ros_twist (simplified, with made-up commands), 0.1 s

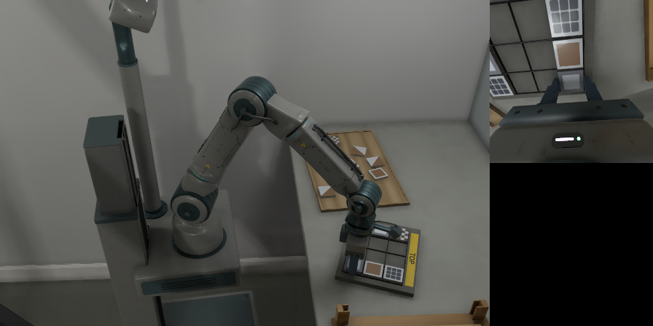R 463 -228 38, 0 0 -100, -44 -90 0, 46. Base. Camera 82 -1134 1096, 9 79 -61, 99 -13 -3

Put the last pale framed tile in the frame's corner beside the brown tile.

twist: {linear: {x: 0.000, y: -0.003, z: -0.009}, angular: {x: 0.00, y: 0.00, z: 0.00}}
gripper: {position: 0.042}
cmd_vel: {linear: {x: 0.000, y: 0.000}, angular: {z: 0.00}}
